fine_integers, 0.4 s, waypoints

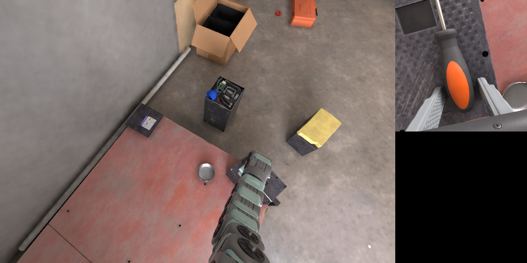R 331 -347 198, 0 0 -100, -20 98 0, 55. Base. Head -26 69. Camera 270 -24 1299, 33 -16 -93, -43 -90 0
33081,-34716,19803,3174,-31251,19,5546,0,0,0,-4491,11983

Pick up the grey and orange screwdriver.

33089,-34658,19757,3170,-31254,15,5324,35,21,-3,-4489,11983
